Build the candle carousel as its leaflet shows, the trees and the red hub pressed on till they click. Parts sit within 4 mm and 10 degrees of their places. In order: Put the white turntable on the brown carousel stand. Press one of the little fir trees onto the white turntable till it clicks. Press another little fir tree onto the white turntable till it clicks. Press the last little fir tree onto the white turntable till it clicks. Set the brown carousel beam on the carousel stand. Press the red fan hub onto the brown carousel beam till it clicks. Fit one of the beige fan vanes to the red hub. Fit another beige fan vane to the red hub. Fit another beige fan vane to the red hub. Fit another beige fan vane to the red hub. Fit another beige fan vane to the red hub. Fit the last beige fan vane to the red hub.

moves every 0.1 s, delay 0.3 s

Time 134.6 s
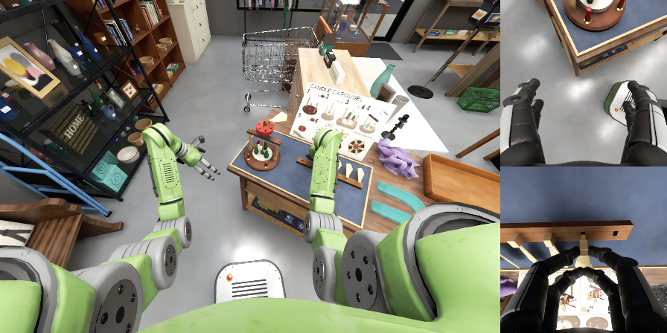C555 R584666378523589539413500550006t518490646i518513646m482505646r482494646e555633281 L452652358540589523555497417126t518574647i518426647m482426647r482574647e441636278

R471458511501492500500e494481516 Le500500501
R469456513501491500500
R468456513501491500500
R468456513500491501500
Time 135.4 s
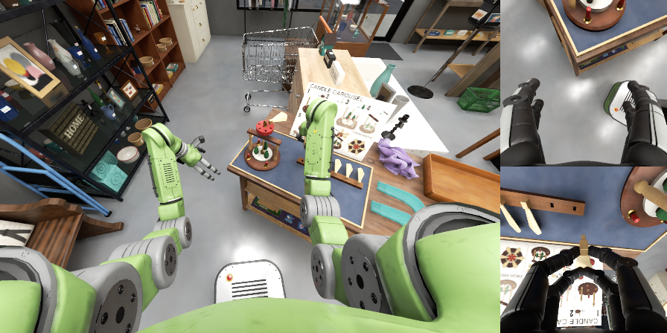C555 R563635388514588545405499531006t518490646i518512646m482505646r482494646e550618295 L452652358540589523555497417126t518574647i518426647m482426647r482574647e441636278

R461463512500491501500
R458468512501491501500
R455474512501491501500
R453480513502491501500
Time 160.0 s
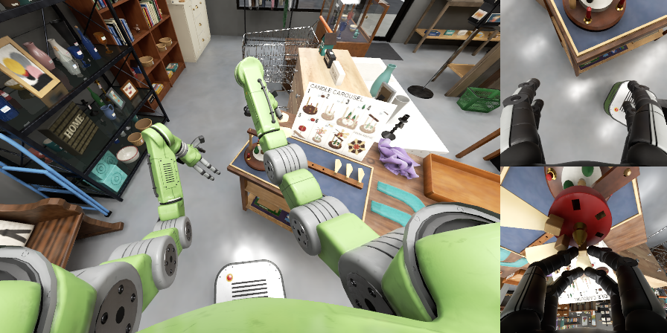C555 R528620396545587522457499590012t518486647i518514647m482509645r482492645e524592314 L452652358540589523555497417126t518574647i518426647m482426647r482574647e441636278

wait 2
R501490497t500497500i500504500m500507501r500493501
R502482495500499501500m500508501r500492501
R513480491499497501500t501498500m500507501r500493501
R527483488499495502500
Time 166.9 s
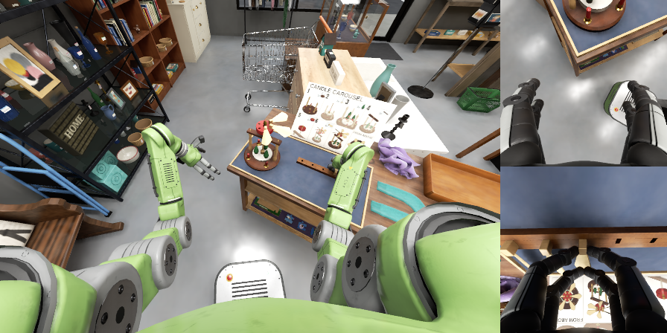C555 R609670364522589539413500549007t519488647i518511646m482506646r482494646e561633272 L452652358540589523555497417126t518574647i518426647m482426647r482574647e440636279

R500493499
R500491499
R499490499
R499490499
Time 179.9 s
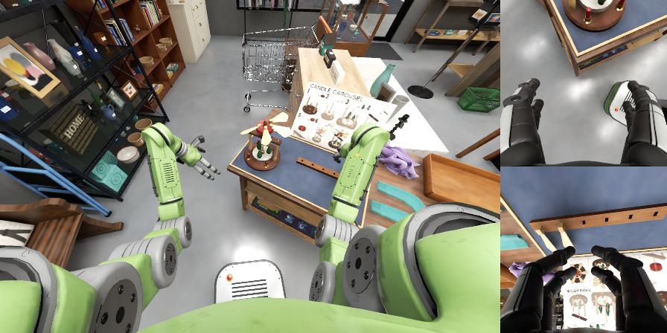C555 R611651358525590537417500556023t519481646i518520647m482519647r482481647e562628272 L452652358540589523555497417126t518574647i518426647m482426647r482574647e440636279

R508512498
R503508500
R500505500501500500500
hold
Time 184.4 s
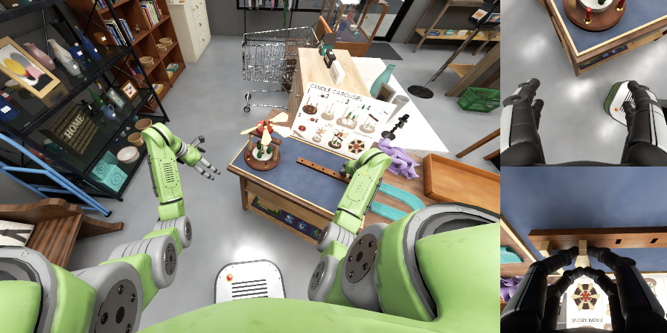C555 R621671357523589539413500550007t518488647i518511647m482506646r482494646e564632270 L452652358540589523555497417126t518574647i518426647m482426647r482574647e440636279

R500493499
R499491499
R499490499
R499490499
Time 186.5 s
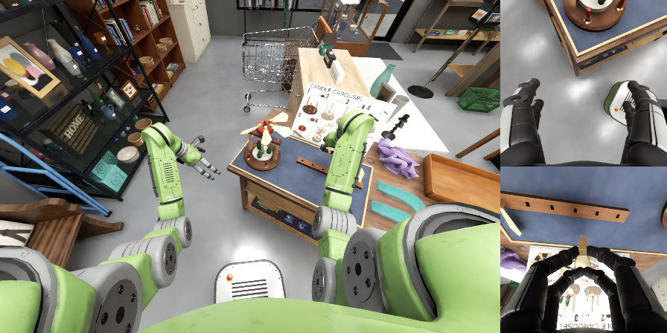C555 R587639375516589543406501534006t518488647i518511647m482506645r482495645e557620284 L452652358540589523555497417126t518574647i518426647m482426647r482574647e440636279

R458470520501494500500
R457471519501494500500
R457473518501494500500
R455475517501494500500
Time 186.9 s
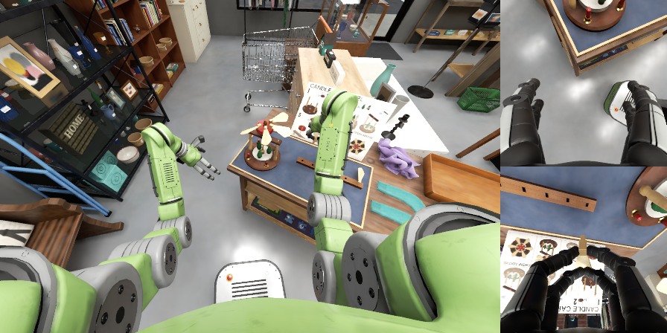C555 R569626384512588545403500525006t518488647i518511647m482506645r482495645e552612292 L452652358540589523555497417126t518574647i518426647m482426647r482574647e441636279

R453476516501494500500
R452478515501494501500
R452480515501494501500
R454483514501494500500
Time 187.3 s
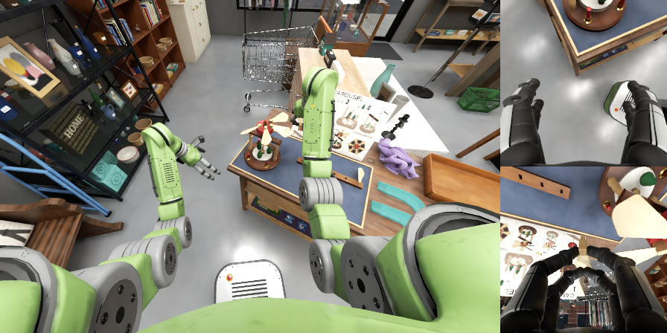C555 R550615393509588547401501517006t518488647i518511647m482506645r482495645e545603301 L452652358540589523555497417126t518574647i518426647m482426647r482574647e441636278

R456488512501494500500
R462497508502494501500e484493507
R470506505502495501500e488500502
R481512502e492505499
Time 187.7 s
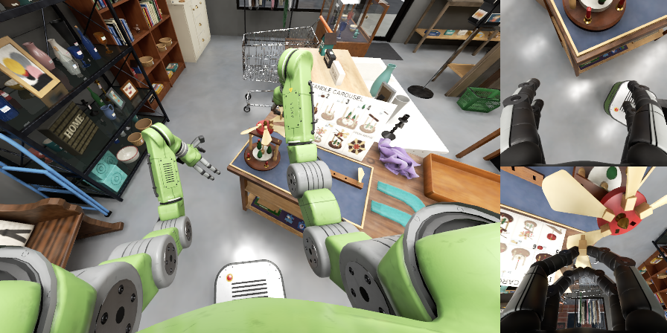C555 R529608399505588548400501508006t518488647i518511647m482506645r482495645e536596307 L452652358540589523555497417126t518574647i518426647m482426647r482574647e441636278

R490515500501498500500
R496512499
R499508498
R501504498
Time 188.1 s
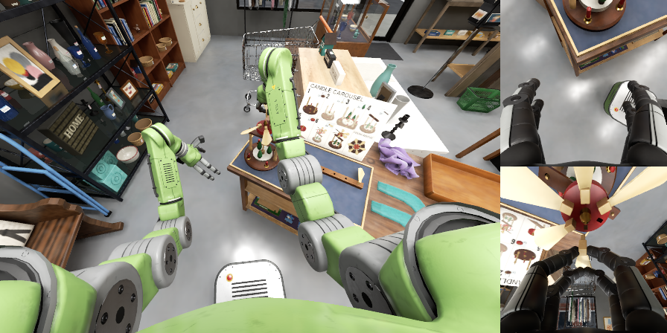C555 R518611402502587549400500503006t518488647i518511647m482506645r482495645e533597307 L452652358540589523555497417126t518574647i518426647m482426647r482574647e441636278

hold
R501500499
hold
hold
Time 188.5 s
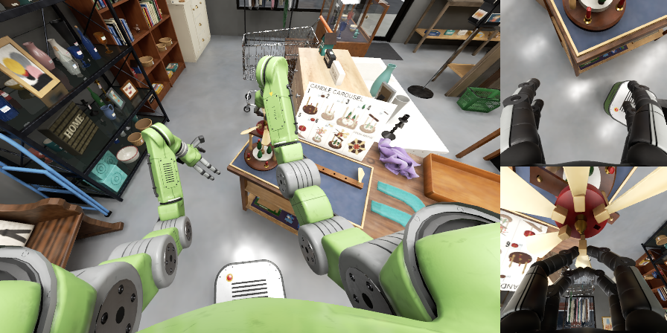C555 R517614402501587550400500502006t518488647i518511647m482506645r482495645e533599306 L452652358540589523555497417126t518574647i518426647m482426647r482574647e441636278

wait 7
R501499498
hold
hold
R501500499
hold
hold
hold
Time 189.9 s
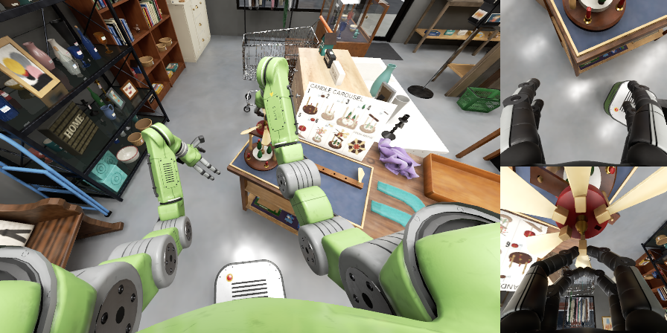C555 R517614402501587550400500502006t518488647i518511647m482506645r482495645e533599306 L452652358540589523555497417126t518574647i518426647m482426647r482574647e441636278

hold
R501500499
R501501500
R501502500
R501503499500499500500
R501504499
R500504499500500500500
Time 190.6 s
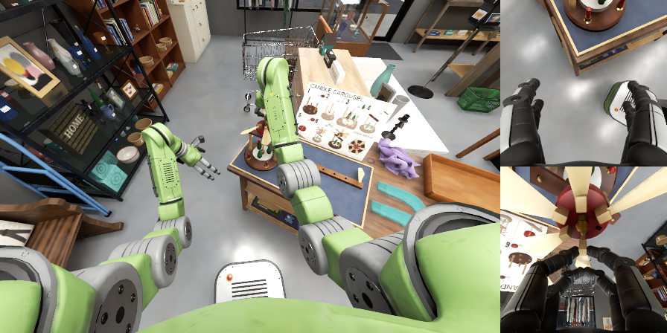C555 R517615402501587550400500502006t518488647i518511647m482506645r482495645e533599306 L452652358540589523555497417126t518574647i518426647m482426647r482574647e441636278

hold
R500500498
hold
hold
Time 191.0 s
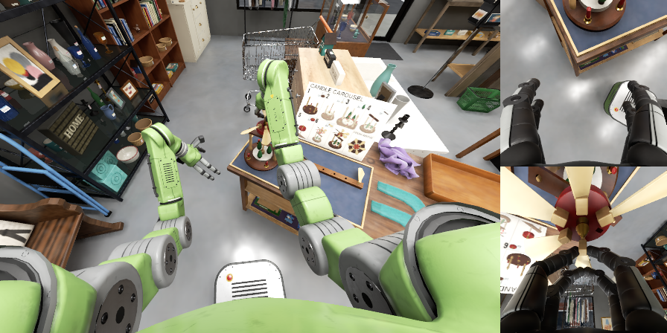C555 R517617403501587549400500501006t518488647i518511647m482506645r482495645e533600306 L452652358540589523555497417126t518574647i518426647m482426647r482574647e441636278

hold
R501502499
R501504499
R501505499
R500504498
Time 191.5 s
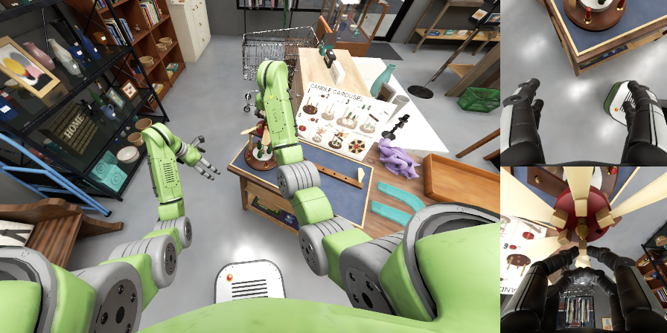C555 R517617402501587550400500501006t518488647i518511647m482506645r482495645e533601306 L452652358540589523555497417126t518574647i518426647m482426647r482574647e441636278

R500503498
hold
R501500499
hold
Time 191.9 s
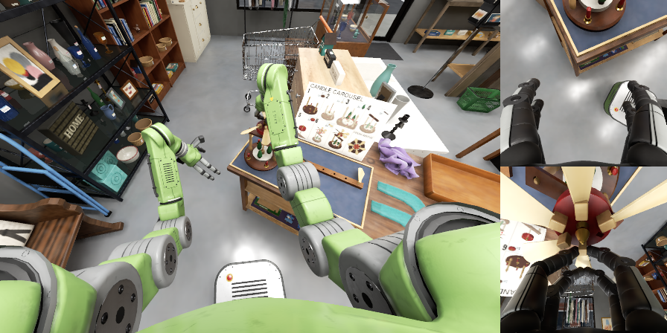C555 R517619402501587550400500501006t518488647i518511647m482506645r482495645e533602305 L452652358540589523555497417126t518574647i518426647m482426647r482574647e441636278

hold
Rt500510496i500486495m500490495r500510495
Rt500503499i500495499m500496499r500504499
Rt500499500i500501500m500501500r500499500
Rt500499500m500501500r500499500
Rt500498499i500501499m500502499r500498499
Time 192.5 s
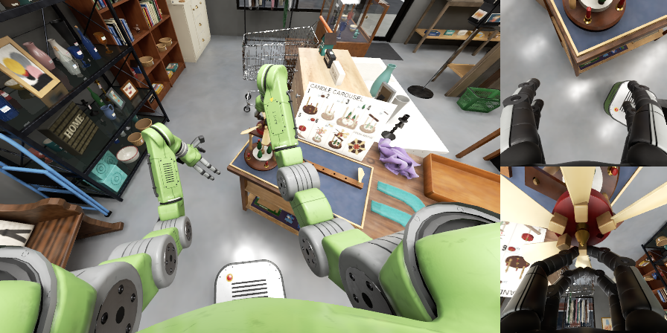C555 R518619403501587550400500501007t518488647i518511647m482506646r482494646e533602305 L452652358540589523555497417126t518574647i518426647m482426647r482574647e441636279

Rt500498500i500502500m500502500r500498500
Rt500496500i500504500m500503500r500497500
Ri500503500r500497500
Rt500498500m500502500
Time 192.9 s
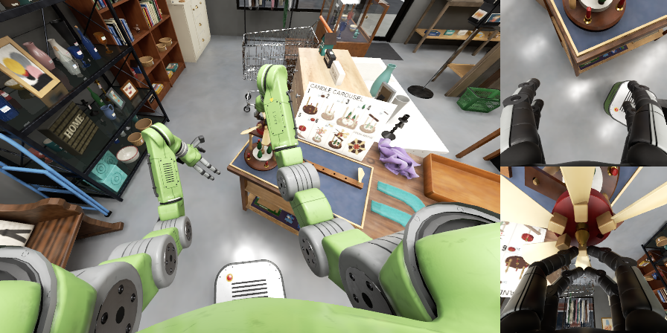C555 R517619402501587549400500501011t518485647i518513647m482508645r482492645e533602305 L452652358540589523555497417126t518574647i518426647m482426647r482574647e441636278

hold
hold
hold
R502491496
R506483492499501500500t500498500i500503500m500505500r500495500
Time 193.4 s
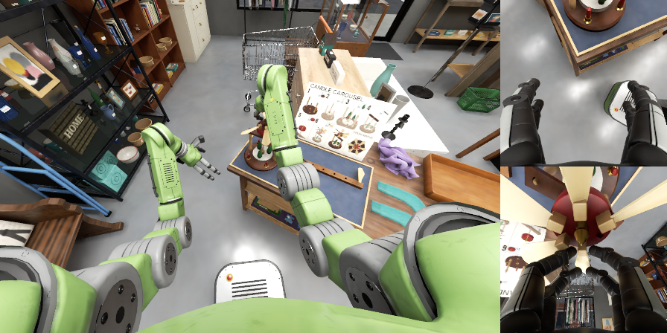C555 R518619402501587550400500501017t518482647i518516647m482511646r482489645e533602305 L452652358540589523555497417126t518574647i518426647m482426647r482574647e441636278

R516482488497503500500i500504500m500508501r500493501
R529486486496505500500r500493501
R542494487496506500500
R549502488497507500500m500502500
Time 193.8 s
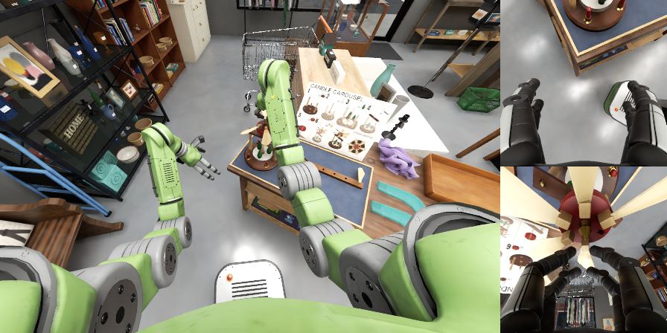C555 R521614400502588548400500503021t518481647i518518647m482515646r482485646e534600305 L452652358540589523555497417126t518574647i518426647m482426647r482574647e441636278

R552508487498507500500
R552510486498507500500m500501500r500499500
R552511484499508500500
R550511483500508500500
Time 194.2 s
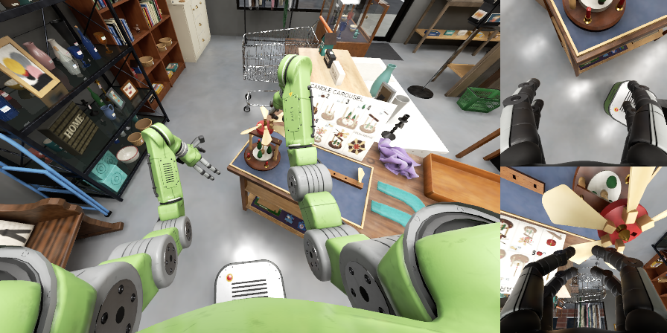C555 R540614394506589544401500512023t518481647i518520647m482519646r482482646e542601302 L452652358540589523555497417126t518574647i518426647m482426647r482574647e441636278

R548513481500508500500
R547515479499507499500
R546518477499507499500
R545520477500506500500e514514481
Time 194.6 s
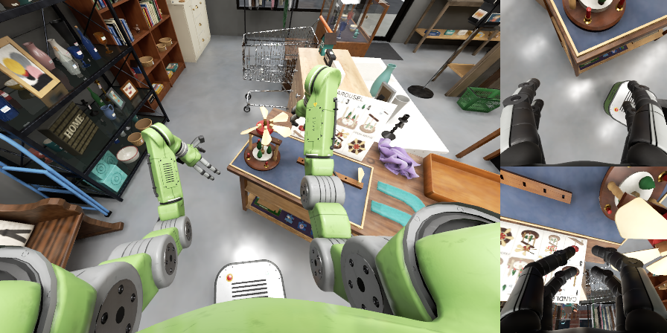C555 R561619387510590543403500523023t518481647i518520647m482519646r482481646e551607297 L452652358540589523555497417126t518574647i518426647m482426647r482574647e441636278

R543522476500505500500e513514479
R543522475500505499500
R542523475500505499500
R541524475500505500500
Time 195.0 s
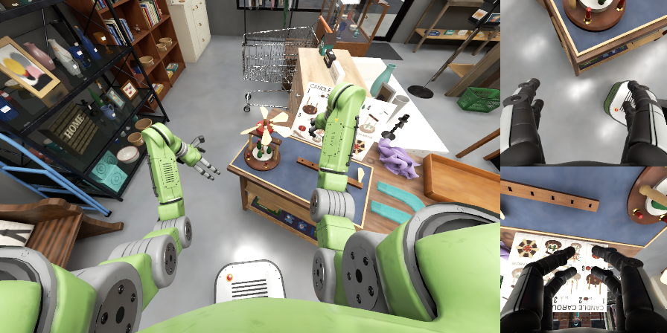C555 R581628378513590542405500532023t518481647i518520647m482519646r482481646e557613288 L452652358540589523555497417126t518574647i518426647m482426647r482574647e440636279

R540524475500505500500
R540524475500505499500
R540525475500505499500
R540525474501505499500
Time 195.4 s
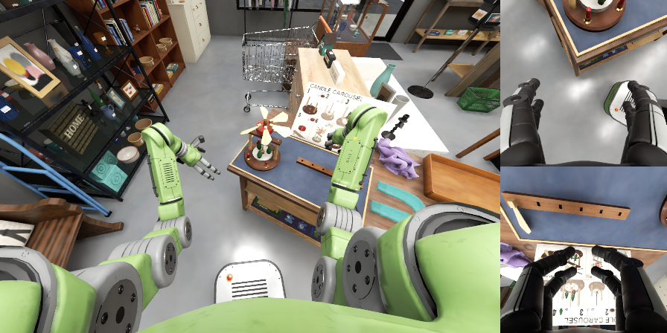C555 R599639367517590541408500538023t518481647i518520647m482519646r482481646e562620280 L452652358540589523555497417126t518574647i518426647m482426647r482574647e440636279

R540525474501504499500
R539526475500504500500
R535524478500504500500
R531521481500504499500
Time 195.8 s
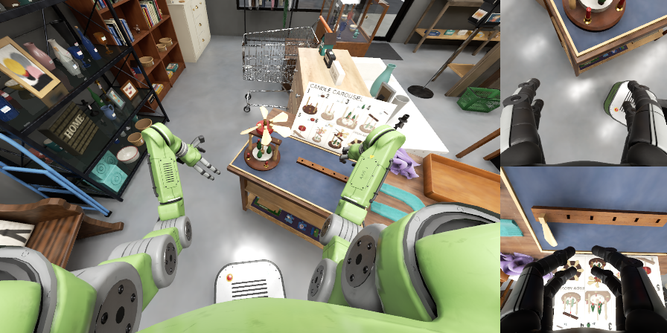C555 R616650357520589540410500544023t518481647i518520647m482519646r482481646e565625273 L452652358540589523555497417126t518574647i518426647m482426647r482574647e440636279

R523518486500503499500
R516514490
R508509495
R502506499
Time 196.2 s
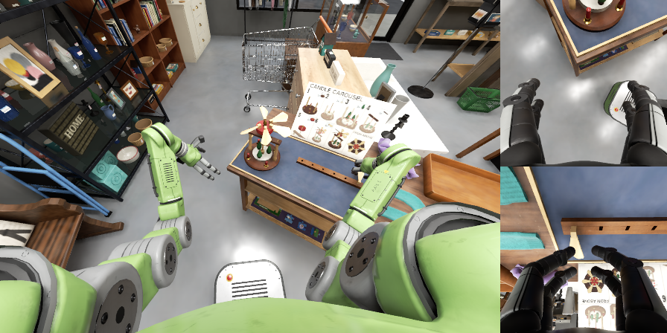C555 R630660349522589539413500549023t518481647i518520647m482519646r482481646e568628269 L452652358540589523555497417126t518574647i518426647m482426647r482574647e440636279

R500504500
R500502500
hold
R499500499
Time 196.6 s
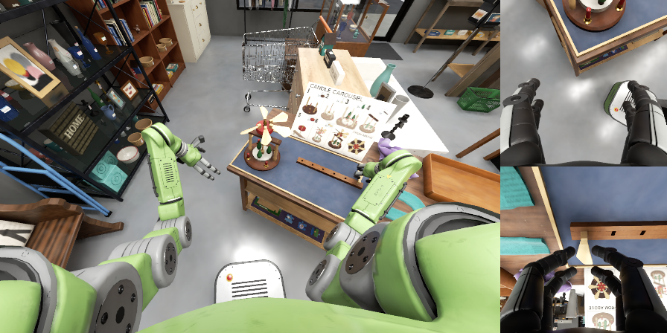C555 R632663348522589539413500549023t518481647i518520647m482519646r482481646e568629269 L452652358540589523555497417126t518574647i518426647m482426647r482574647e440636279

hold
hold
hold
hold
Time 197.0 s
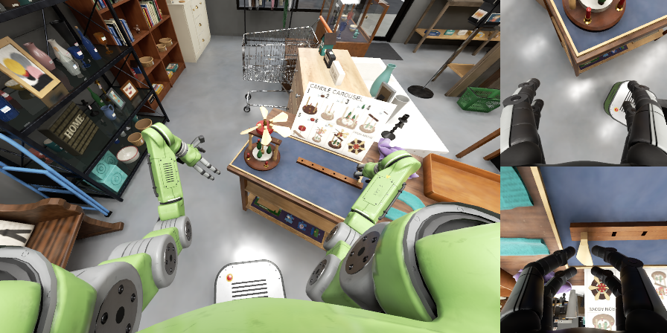C555 R632664348522589539413500549023t518481647i518520647m482519646r482481646e568629269 L452652358540589523555497417126t518574647i518426647m482426647r482574647e440636279

hold
hold
hold
R499498499
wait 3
R499499499
hold
hold
R500506500501501500500
R500512502501502500500
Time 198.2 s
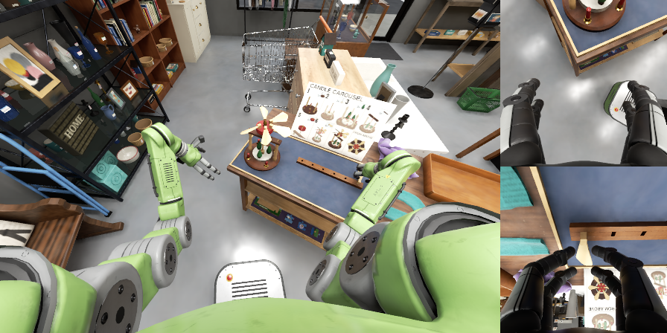C555 R632663348522589539413500549023t518481647i518520647m482519646r482481646e568629269 L452652358540589523555497417126t518574647i518426647m482426647r482574647e440636279

R500513503
R501511502
R501508501
R500505500
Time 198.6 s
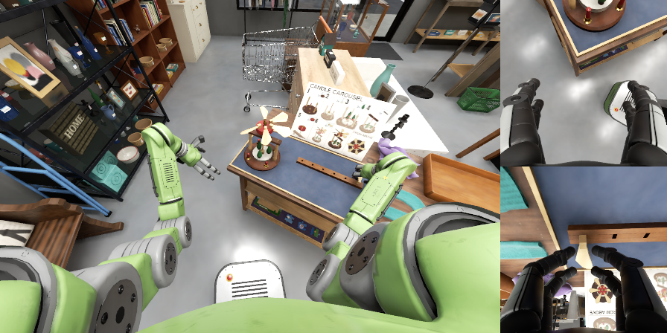C555 R632668349523589539414500551023t518481647i518520647m482519646r482481646e568630269 L452652358540589523555497417126t518574647i518426647m482426647r482574647e440636279

hold
hold
Rt501504499i500496499m500498500r500502500
Rt501506499i500494499m500495500r500505500
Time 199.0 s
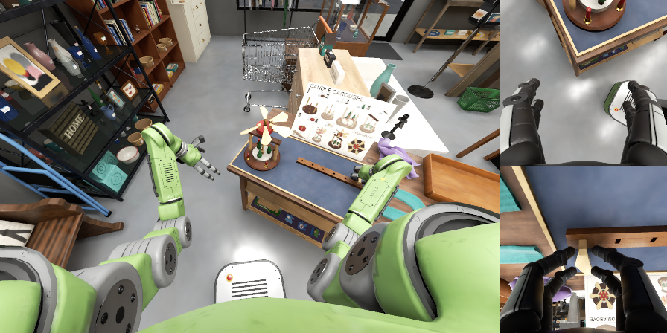C555 R633670350523589539414500551023t518481647i518520647m482519646r482481646e568631269 L452652358540589523555497417126t518574647i518426647m482426647r482574647e440636279

Rt500505500i500494500
Rt500504500i500495500m500495500r500505500
Rt500504500i500495500m500495500r500505500
Rt500505500i500495500m500495500r500505500
Rt500499500i500499500m500495500r500505500
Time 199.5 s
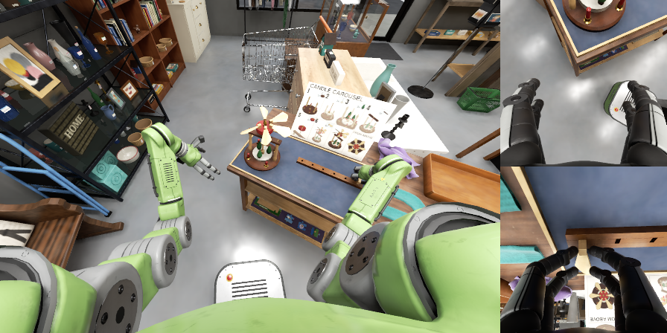C555 R633670350523589539414500551012t519486646i518515647m482515646r482485646e568631269 L452652358540589523555497417126t518574647i518426647m482426647r482574647e440636279

Ri500500499m500495500r500505500
Rm500495500r500505500
Rt500502499i500497499m500499499r500501499
Rt500506498i500491497m500494497r500506497
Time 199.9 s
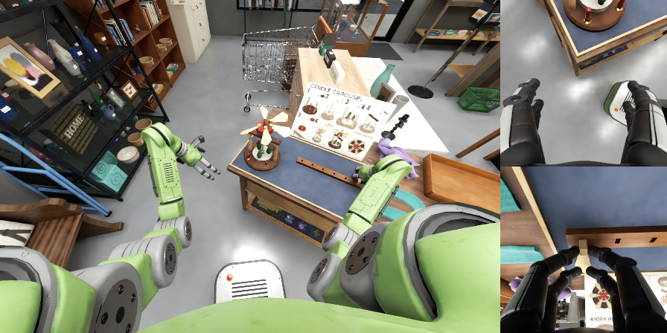C555 R633670350523589539414500551010t519487647i518513647m482509647r482491647e568631269 L452652358540589523555497417126t518574647i518426647m482426647r482574647e440636279

R500499499t500510496i500485494m500488494r500512494
Rt500512495i500483493m500485493r500515493
R499498499m500486493
R499496499i500484493
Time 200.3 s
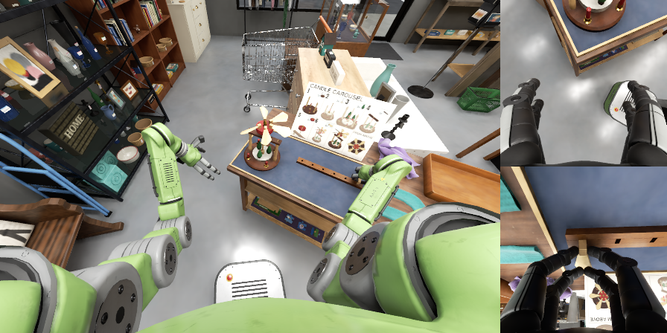C555 R633670350523589539414500551008t519487646i518511646m482506646r482494646e568631269 L452652358540589523555497417126t518574647i518426647m482426647r482574647e440636279

R499494499
R500491499
R500489499
R500489499
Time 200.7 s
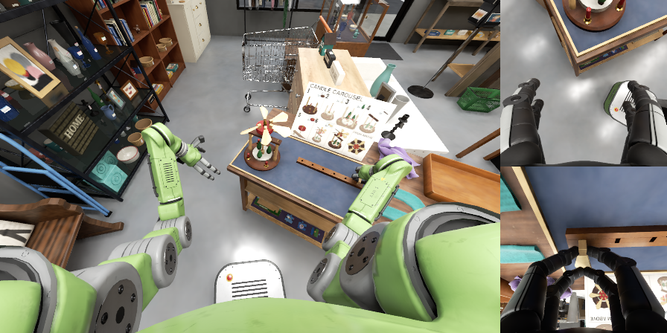C555 R633670350523589539414500551006t519488646i518511646m482506645r482495645e568631269 L452652358540589523555497417126t518574647i518426647m482426647r482574647e440636279

hold
R499497499
hold
hold
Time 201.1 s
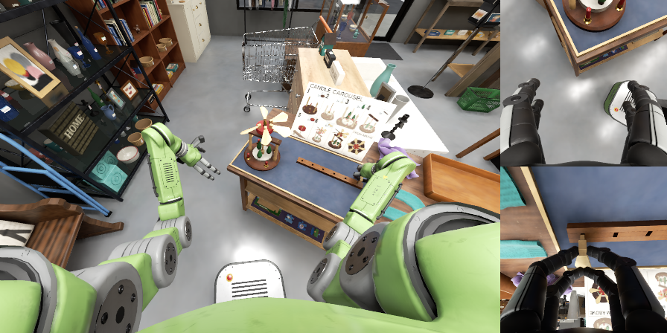C555 R633666350523589540414500551006t519488646i518511646m482506645r482495645e568630270 L452652358540589523555497417126t518574647i518426647m482426647r482574647e440636279

R493491502500497500500
R485482505500494500500
R474475509501490500500
R465472512501486500500
R459469515501484500500
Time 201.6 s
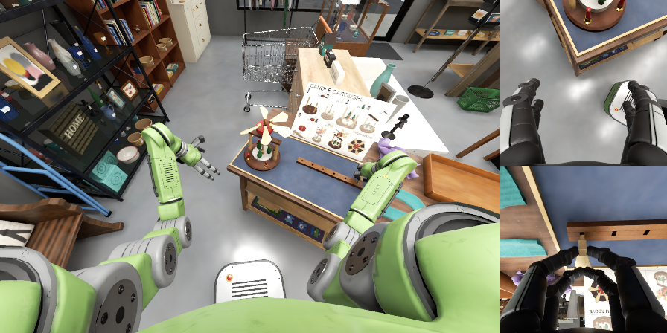C555 R631663351522589540412500548006t519488646i518511646m482506645r482495645e568629270 L452652358540589523555497417126t518574647i518426647m482426647r482574647e440636279

R458468516500484500500
R458469516500483500500
R458470517501483501500
R458470517501483501500e496484512 Le501500501
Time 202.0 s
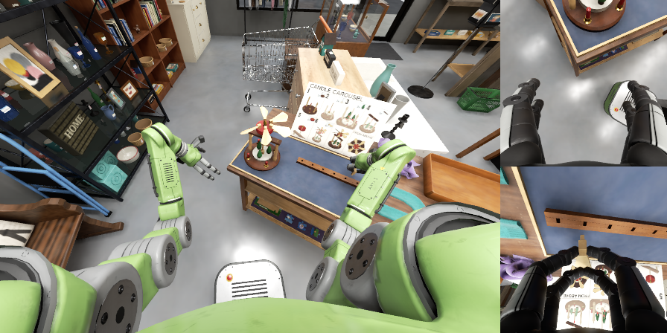C555 R616651357514588545405500530006t519488646i518511646m482506645r482495645e565626272 L452652358540589523555497417126t518574647i518426647m482426647r482574647e440636279

R458470517501482501500
R457470518501482501500
R458471519501483501500
R457472520500484501500
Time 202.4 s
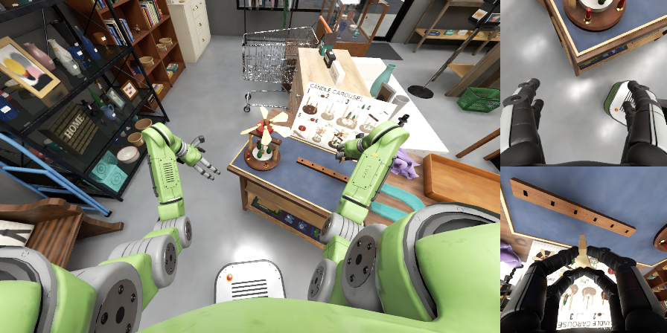C555 R598639365502588547400500505006t519488646i518511646m482506645r482495645e563620276 L452652358540589523555497417126t518574647i518426647m482426647r482574647e440636279

R458473521500484501500
R457474523501484501500
R457476523501484500500
R456478522500484500500
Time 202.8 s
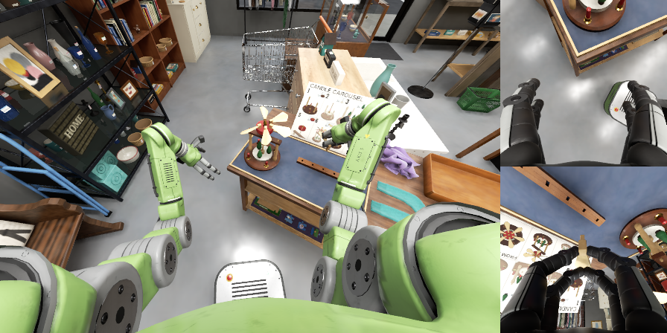C555 R579627374490588547402499480006t519488646i518511646m482506645r482495645e562613285 L452652358540589523555497417126t518574647i518426647m482426647r482574647e440636279

R455478520500484501500
R453479518501484501500
R452480517501485501500
R451481515501485501500
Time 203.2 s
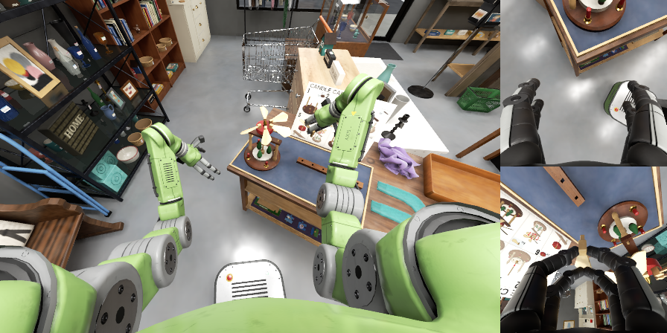C555 R560617384479588543409499458006t519488646i518511646m482506645r482495645e558604296 L452652358540589523555497417126t518574647i518426647m482426647r482574647e440636279

R451481514501484501500
R450484513501484501500
R451486513501484501500
R454491510501485501500
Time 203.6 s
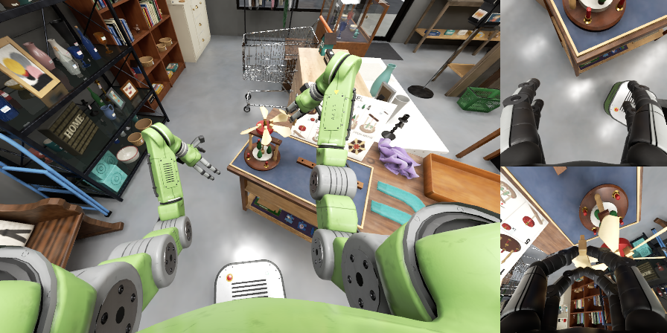C555 R542610391470588538420498440006t519488646i518511646m482506645r482495645e554598303 L452652358540589523555497417126t518574647i518426647m482426647r482574647e441636278

R459497507501486501500
R465508502501488501500
R474516498501491501500
R484519497501494501500
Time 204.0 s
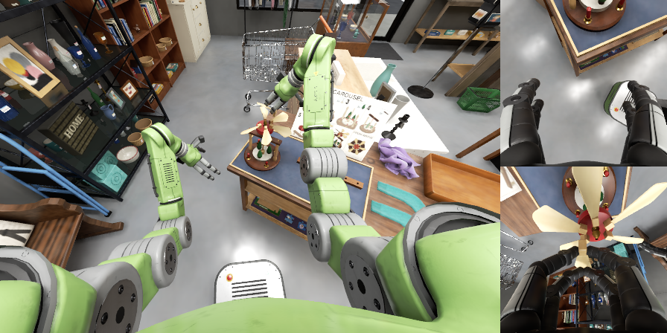C555 R518604397461587529438498421006t519488646i518511646m482506645r482495645e545588312 L452652358540589523555497417126t518574647i518426647m482426647r482574647e441636278

R492516498501496501500
R496512498
R499508498
R501504499
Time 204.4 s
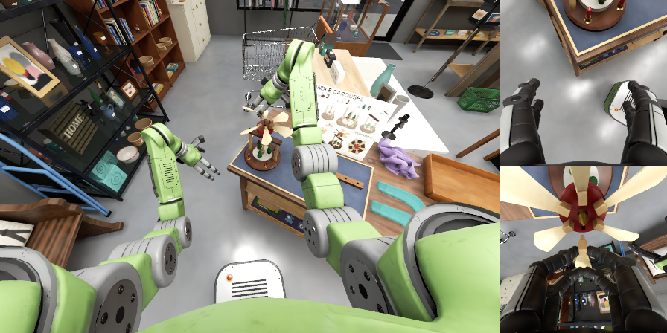C555 R508610397457587524448498414006t519488646i518511646m482506645r482495645e542591312 L452652358540589523555497417126t518574647i518426647m482426647r482574647e441636278

R501502499
hold
hold
hold
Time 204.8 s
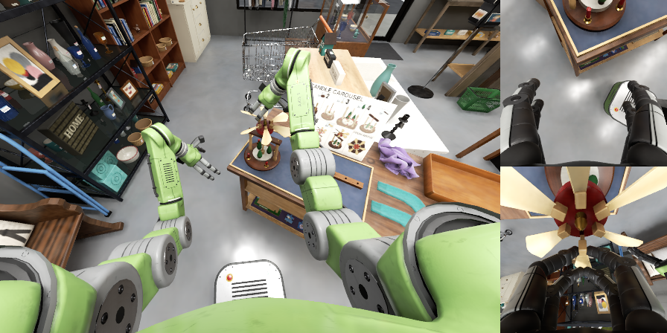C555 R507614397456587524449498414006t519488646i518511646m482506645r482495645e542593312 L452652358540589523555497417126t518574647i518426647m482426647r482574647e441636278

hold
hold
hold
hold
hold
hold
R501499498
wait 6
R501502499
R501504499500500501500
R501506498
R501506498
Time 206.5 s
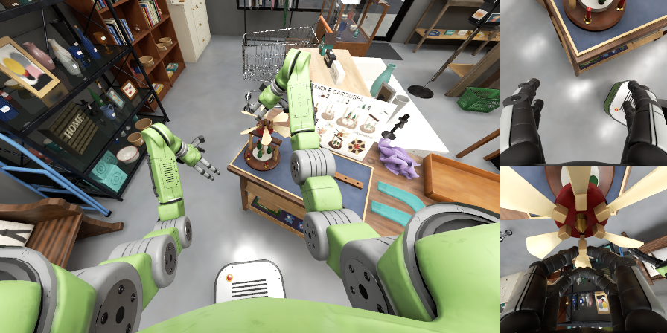C555 R508614397456586524449498414006t519488646i518511646m482506645r482495645e542593312 L452652358540589523555497417126t518574647i518426647m482426647r482574647e441636278

hold
hold
hold
hold
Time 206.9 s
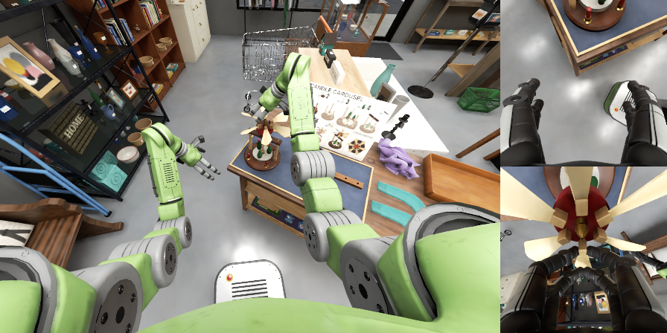C555 R508617397455586524449498414006t519488646i518511646m482506645r482495645e542595311 L452652358540589523555497417126t518574647i518426647m482426647r482574647e441636278

hold
R500502499
R500505499
R500506498
R500505498
